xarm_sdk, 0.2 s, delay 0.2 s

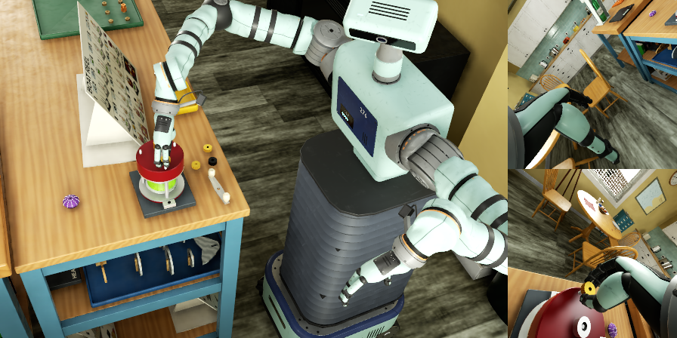R 587 -84 171, 0 0 -100, 57 82 0, 17, tips 12 26 104, 20 55 105, 5 56 105. L 357 448 248, 0 0 -100, -100 0 0, 81, tips 13 10 103, 18 -89 104, 3 -90 105. Base. Camera 854 865 1188, -33 -60 -73, -91 40 8
right.set_servo_cartesian([586.6, -84.1, 171.4, 180.0, -0.2, 145.0])
right.set_gripper_position(180)
right.move_thumb(11.8, 25.8, 103.6)
right.move_index(20.4, 54.9, 104.9)
right.move_middle(4.6, 56.1, 104.9)
left.set_servo_cartesian([356.5, 448.3, 248.2, 179.9, -0.1, -90.0])
left.set_gripper_position(850)
left.move_thumb(12.7, 10.3, 103.3)
left.move_index(17.8, -89.0, 104.3)
left.move_middle(3.4, -89.5, 105.3)
base.move(0.0, 0.0, 0.0)

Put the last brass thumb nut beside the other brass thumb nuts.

right.set_servo_cartesian([541.1, -144.6, 199.3, 180.0, -0.2, 144.9])
right.set_gripper_position(16)
right.move_thumb(13.3, 39.4, 99.0)
right.move_index(19.6, 49.1, 102.9)
right.move_middle(4.6, 48.1, 102.2)
left.set_servo_cartesian([355.8, 448.3, 248.5, 179.9, -0.1, -89.9])
base.move(-0.1, 0.0, 0.0)
